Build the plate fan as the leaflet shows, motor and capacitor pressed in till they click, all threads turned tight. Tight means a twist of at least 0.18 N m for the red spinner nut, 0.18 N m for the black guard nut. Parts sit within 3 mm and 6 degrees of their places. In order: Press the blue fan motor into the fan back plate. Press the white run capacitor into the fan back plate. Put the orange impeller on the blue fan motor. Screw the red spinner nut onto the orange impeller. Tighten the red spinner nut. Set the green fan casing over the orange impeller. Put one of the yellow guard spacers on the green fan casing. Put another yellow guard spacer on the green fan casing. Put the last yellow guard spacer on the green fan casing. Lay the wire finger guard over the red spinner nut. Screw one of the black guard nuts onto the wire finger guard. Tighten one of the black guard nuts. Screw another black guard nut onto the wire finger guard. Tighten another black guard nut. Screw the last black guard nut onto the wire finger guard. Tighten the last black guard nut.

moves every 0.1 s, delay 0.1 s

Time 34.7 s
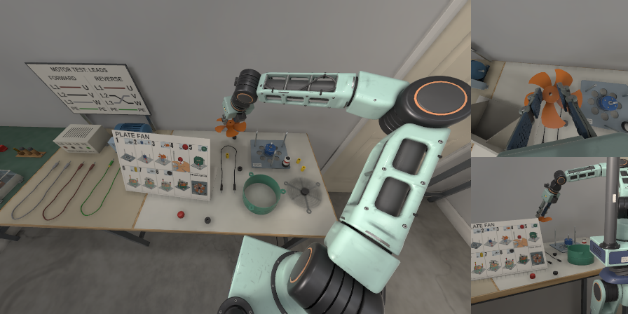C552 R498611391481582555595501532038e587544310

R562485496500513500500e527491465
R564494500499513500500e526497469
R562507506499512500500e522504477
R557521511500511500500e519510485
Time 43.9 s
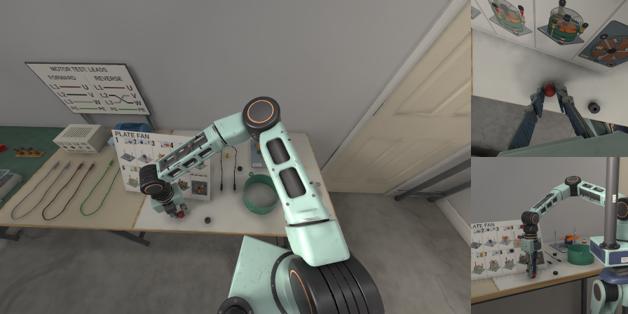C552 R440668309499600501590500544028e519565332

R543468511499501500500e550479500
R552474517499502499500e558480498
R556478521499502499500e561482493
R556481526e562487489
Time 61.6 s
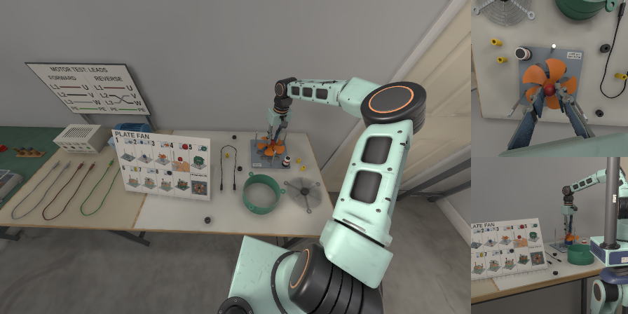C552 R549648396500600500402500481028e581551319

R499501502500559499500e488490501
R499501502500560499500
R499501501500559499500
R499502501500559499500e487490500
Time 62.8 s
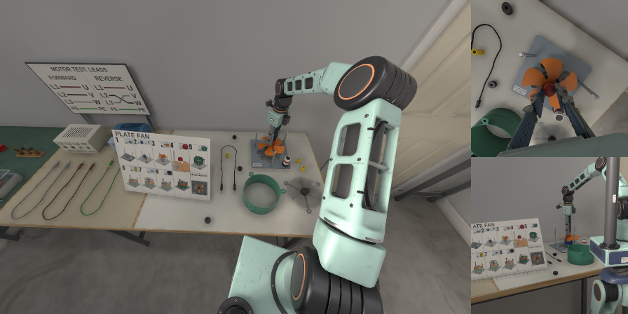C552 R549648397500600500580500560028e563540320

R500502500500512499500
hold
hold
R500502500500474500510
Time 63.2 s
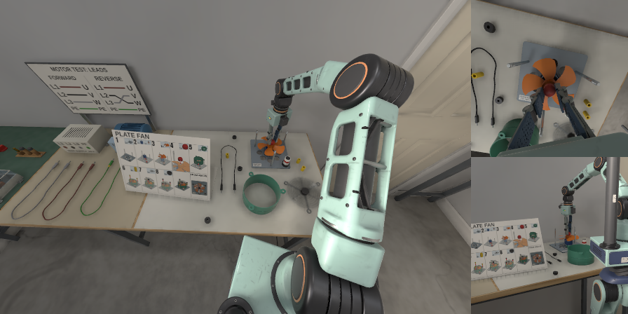C552 R549648397500600500591500542028e560539320

R500502500500449501509
R500501500500441501500
R500499500500441500500
R500499500501441500500
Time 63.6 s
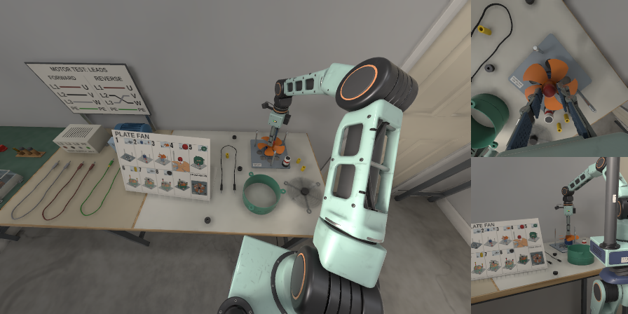C552 R549649397500600500541500591037e564540320

R500500500500441501500e517508499
R500500500500441501500
R500500500500441501500
R500500500500441500500e516511500
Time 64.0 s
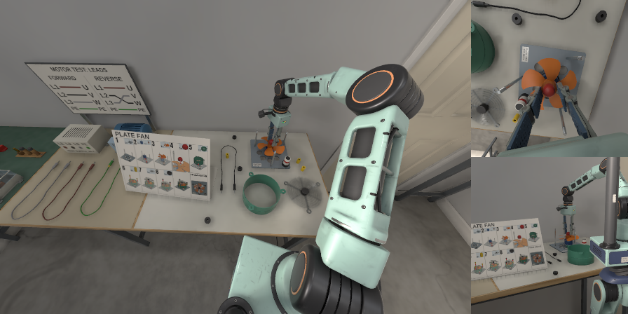C552 R549648397500600500454500589037e570543319

R500500500500441500500
R500501500500441501500
R500500500500441501500
R500500500500441501500e514513499
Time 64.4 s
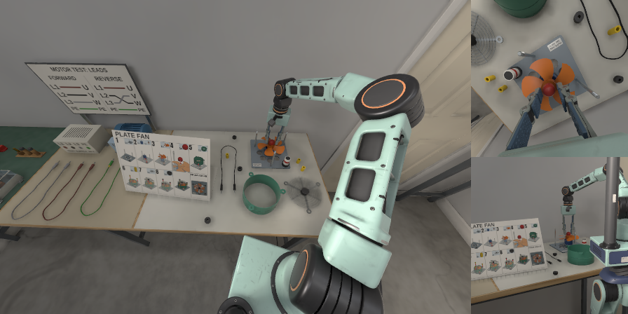C552 R549649397500600500402500520037e577548319

R500500500501440500500
R500500500501440500500
R499499500500441500500e511514501
R501500500500441500500
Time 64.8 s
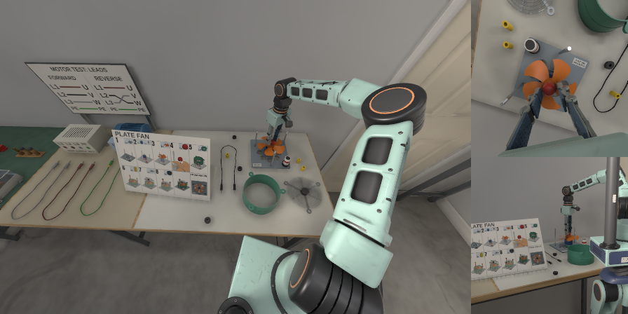C552 R549648397500600501424501435037e582552319

R501501500500441501500
R500500500500441500500
R500500500500441500500e507513501
R500500500500440500500
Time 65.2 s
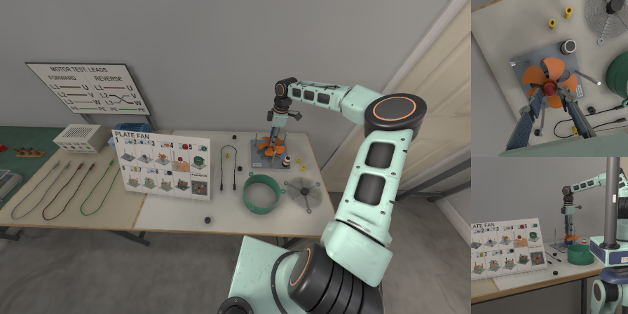C552 R549648397500600500503500400037e586557319

R500501500500440500500
R500500500500441500500e506512501
R500500500500449501487
R501500500500491501500
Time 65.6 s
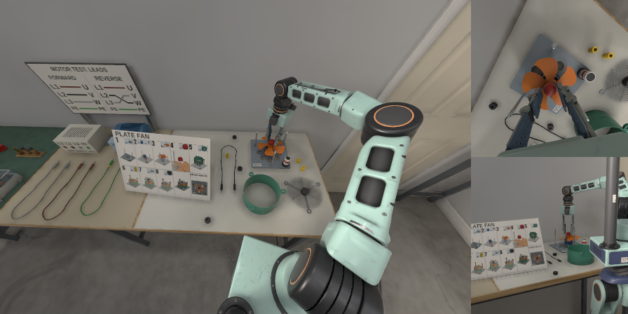C552 R549649396500600500579500439037e588563320

R499500500500535500500e497493499
R498500500500555499500
R498500500500560499500e494490500
R498500500500560500500
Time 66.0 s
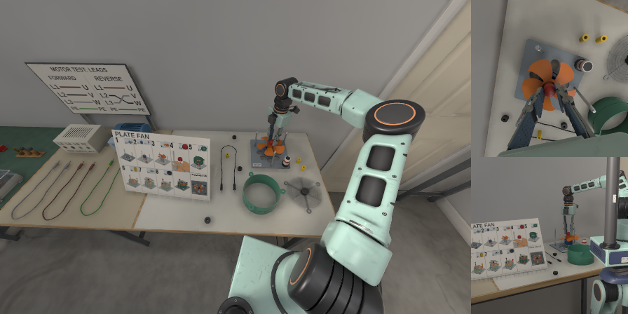C552 R549649396500600500541500409028e588561319

R498500501500559500500
R498500501499559500500e491490501
R498500501499559500500
R498500501500560500500
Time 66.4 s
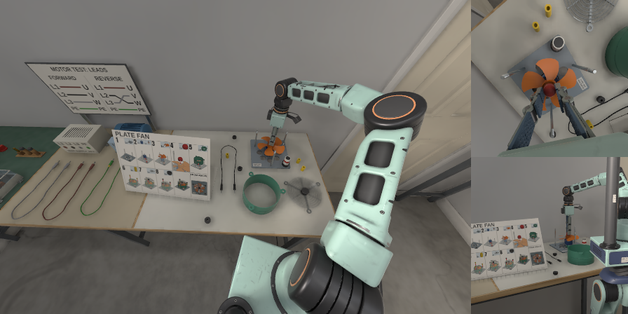C552 R549649396500600500455500411028e585556319

R498500501500560500500e491489500
R498500502500560500500
R499500502500559500500
R499501502500559499500e488489500
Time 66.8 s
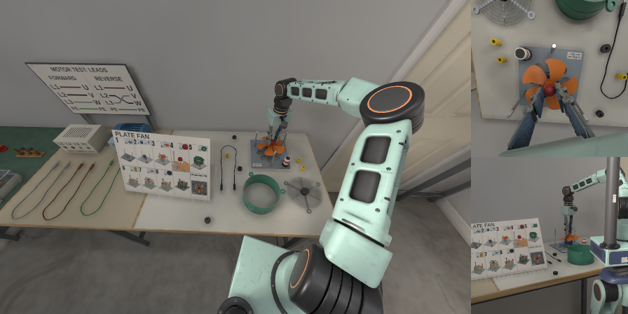C552 R549649396500600500402500481028e581551319

R499501502500560499500
R499501502500560499500e487490500
R499501502500559499500
R500501501500559499500
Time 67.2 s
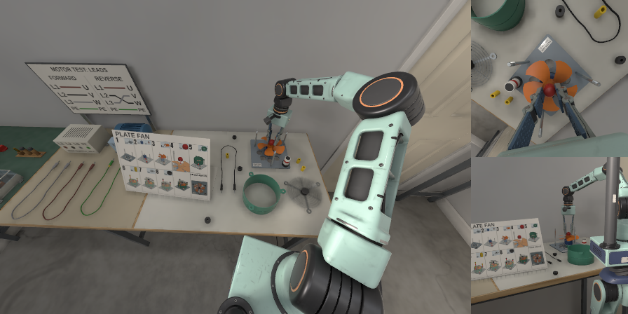C552 R549649397500600500424500565028e575547319

R500501501500559499500e486491500
R500501501500560499500
R500501501500560499500
R500501501499559499500e484493502
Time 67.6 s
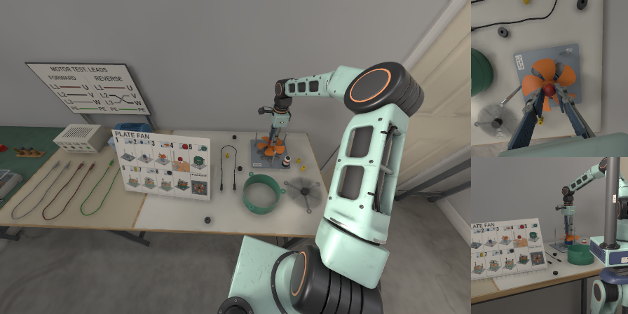C552 R549648397500600500503500600028e569542319

R500501501499560499500
R500501501499560499500e485495501
R500501500500555499500
R500501500500534499500
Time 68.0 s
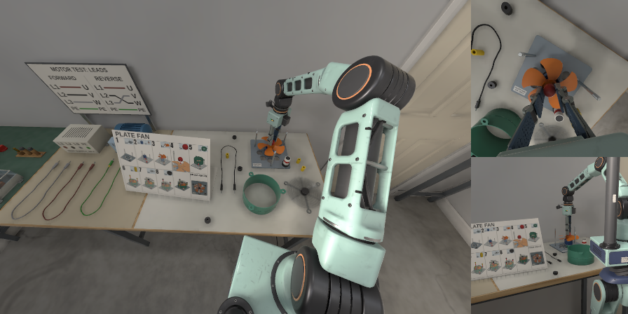C552 R549649397500600500580501560028e562539320

hold
hold
R500501500500500500500
hold
R500501500500496500510
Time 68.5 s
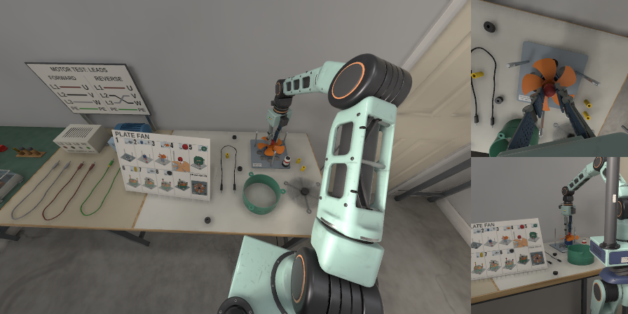C552 R549649397500600500590500543028e560538320

R500501500500476500509
R500501500500455500500
R500500500500445500500
R500500500500443501500
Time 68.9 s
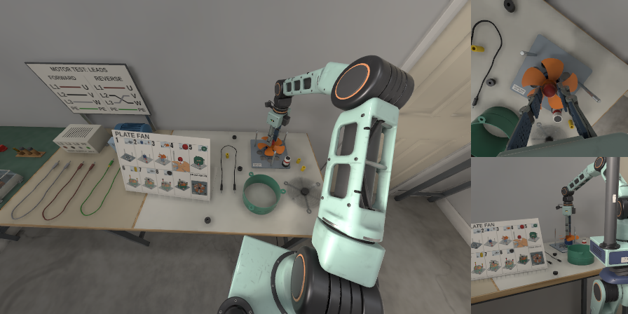C552 R549649397501600499563500578038e562539320

R500500500500443501500e517507499
R501499500501444501500
R500500500501443501500
R500500500500444500500
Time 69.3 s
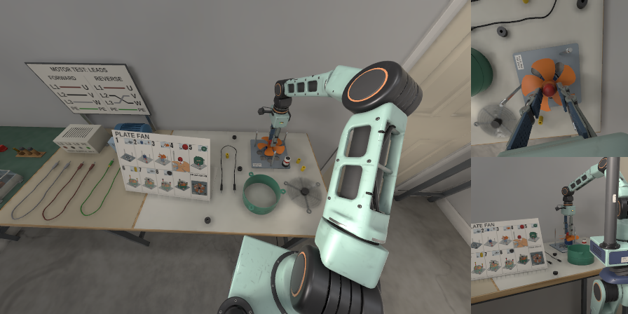C552 R549649397500600500481500598037e568542319

R499500500500444500500e515511500
R500500500500444501500
R501500500500444501500
R500500500500444500500
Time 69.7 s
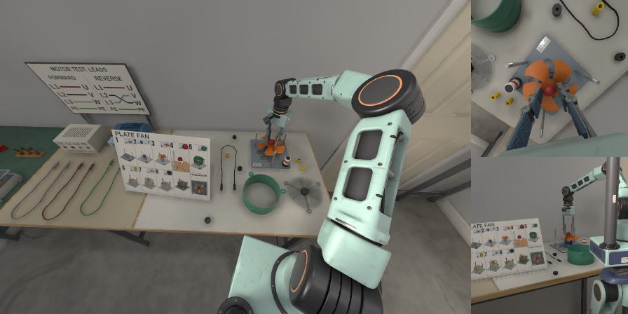C552 R549649397500600500414500550037e574546319

R499500500500443500500e513511500
R500500500500444501500
R501500500500444501500
R500500500500444500500e510511500
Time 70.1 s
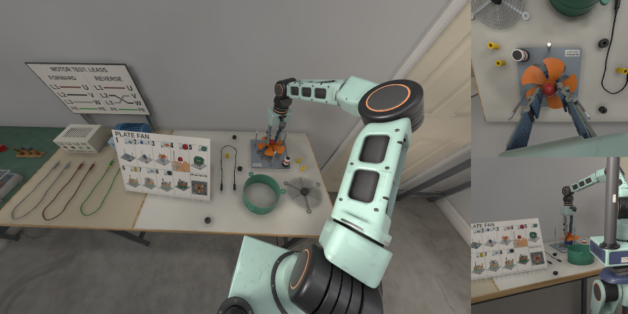C552 R549649397500600500405500468037e579550319

R499500500501443500500
R500501500501444500500
R500500500500444500500e509513500
R500500500500443500500
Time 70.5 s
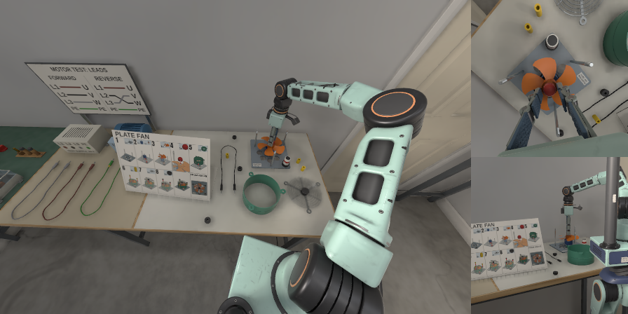C552 R549649396500600501462501407037e584554319

R501500500500443500500
R500500500500444500500e507511500
R499500500500444501500
R500500500500451501484
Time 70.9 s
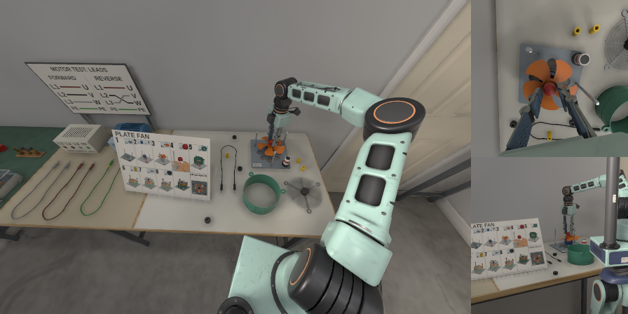C552 R549649396500600500545500411037e587560319

R501500500500490500500e501503501
R500500500500532499500
R499500501500550500500
R499500501500554500500e495491499
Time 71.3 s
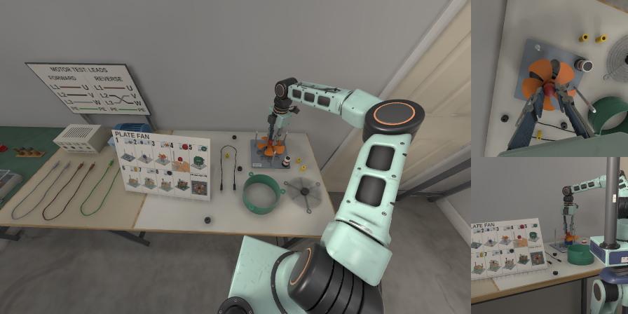C552 R549649396500600500542500409028e587561319

R499501501500555500492
R499501501500555499500
R499501501499554499500e491490501
R499501501499553500500
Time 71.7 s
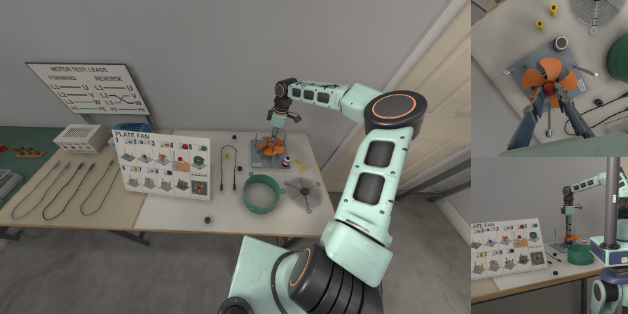C552 R549649397500600500462500407027e585556319

R499501501500554500500e492491500
R499501501500554500500
R499501501500554500500
R499501501500554499500e489491501
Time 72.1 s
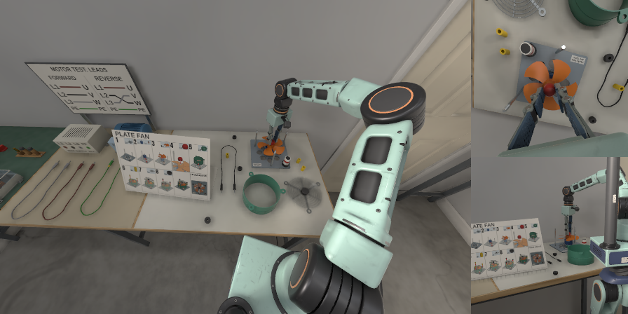C552 R549649397500600501407500464027e581551319

R499501501499554499500
R499501501500554500500
R499501501500554499500
R499502501500554499500e487492502
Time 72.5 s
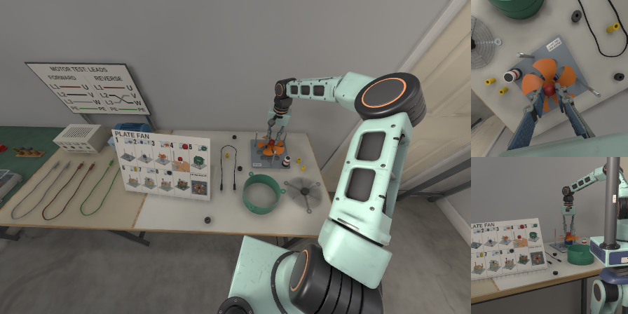C552 R549648397500600500410500544027e576547319

R499502501500554499500
R499502501499553499500
R499502501499551499500e487494501
R499502501500549500500
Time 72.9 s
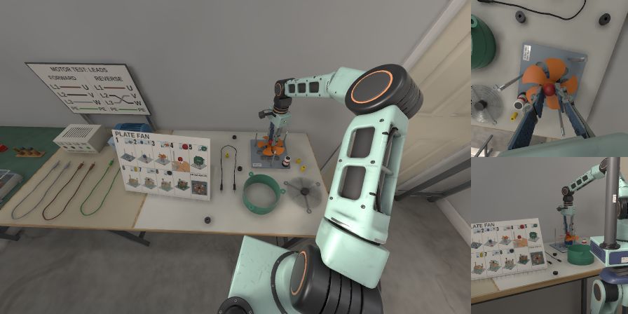C552 R549649397501600499468501595028e570543320

R500502501500544500490
R499501501500540499490
R500501501500535499500
R500501501500530500500e495498500
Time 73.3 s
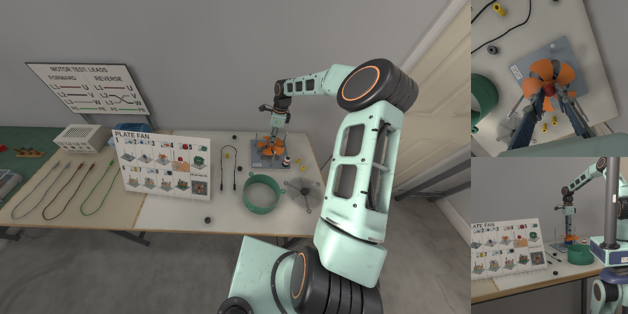C552 R549649397501600500529500596028e565541320

R500501500500519500500
hold
hold
R501501500500501500510
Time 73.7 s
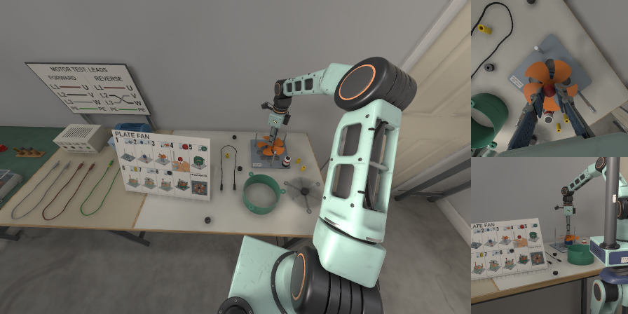C552 R549649397500600500550500587028e564540320

R501501500500501500509
hold
hold
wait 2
R499485500
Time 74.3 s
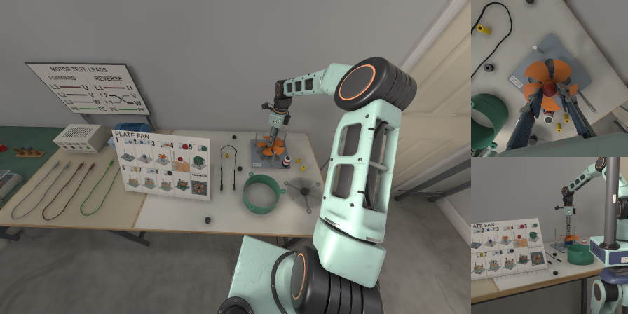C552 R549649397500600500550500586037e564540320

R500470500
R500461500
R501460500
R500468500
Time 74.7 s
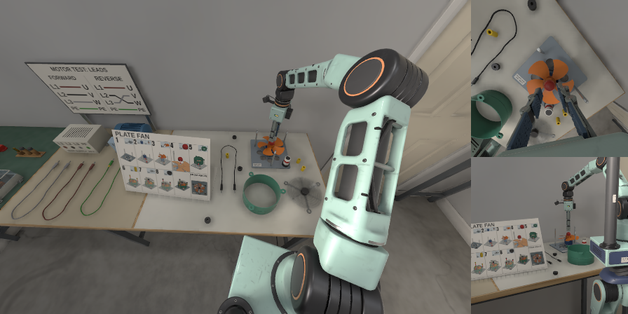C552 R549638397500600500550500586037e563535317

R500478500e501495495
R499489501
hold
hold
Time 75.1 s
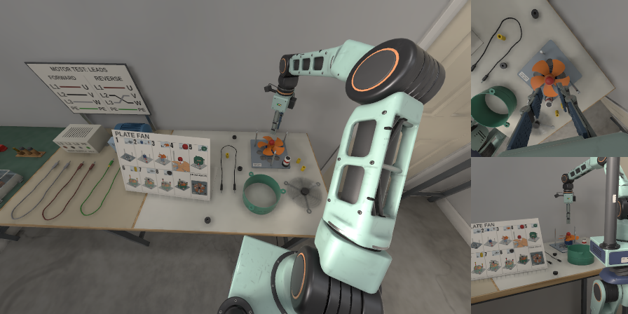C552 R549628397500600500550500586037e562532314

hold
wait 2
R501500500
hold
R501501499
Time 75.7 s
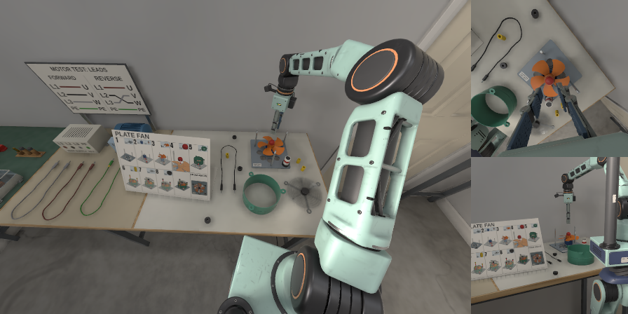C552 R549628397500600500550500586037e562532314

hold
R500500500
hold
B496499500
B486495500
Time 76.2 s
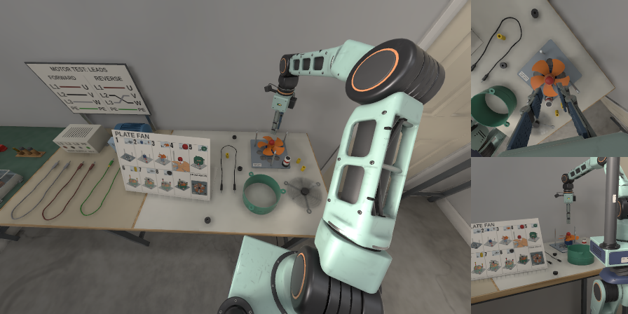C552 R549628397500600500550500586037e562532314

B472490500
B460485500
B451483500
B447482500
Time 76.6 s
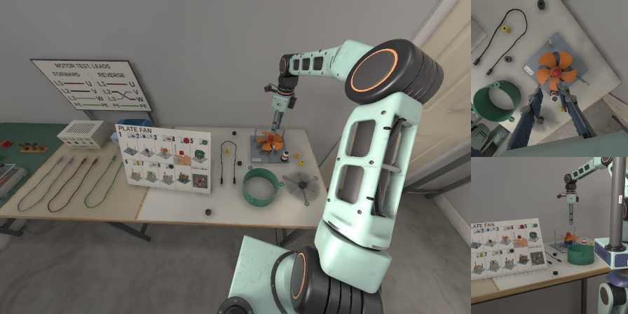C552 R549628397500600499550500586037e562532314

B448482500
B455483500
B465487500
B478492500
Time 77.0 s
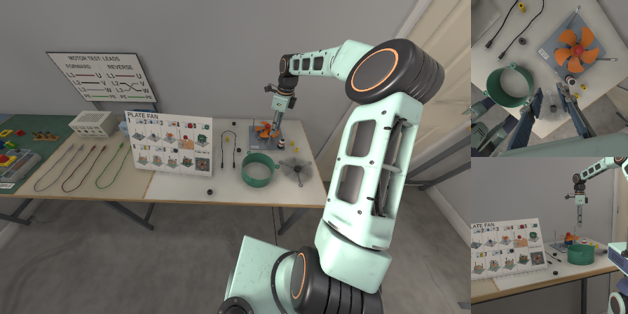C552 R549627397500600500550500586037e562532315

B492497500
hold
hold
hold
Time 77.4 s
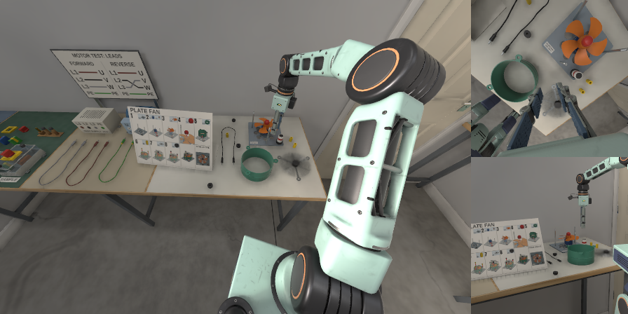C552 R549628397500600500550500586037e562532314

hold
hold
R500500499500498500489
R498501491501489501500
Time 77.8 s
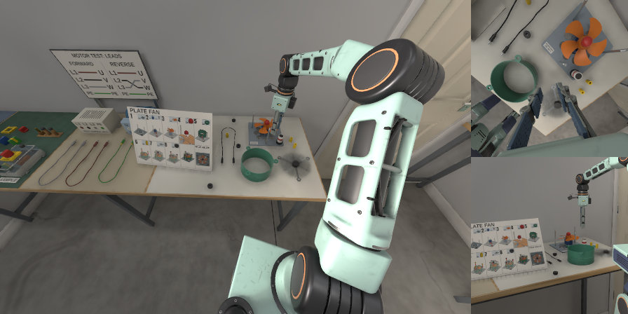C552 R549628397500600500550500586037e562532314

R497502483501479503500
R497502481501468505500
R497504483501459506500
R497506485500456506500e523505494
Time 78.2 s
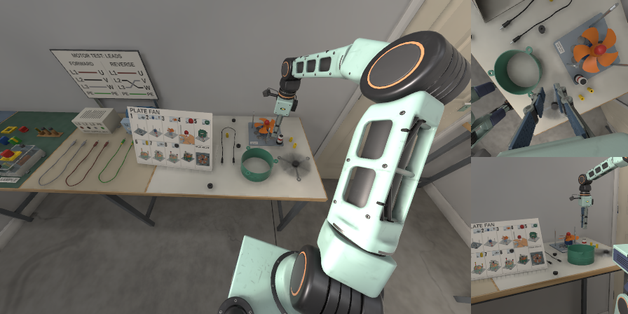C552 R548629391497600501522500597026e566529310

R497506486499455506500e523510499
R498505487498455505500e519513502
R498505488498455505500e516515505
R498505488496456505500e512517508
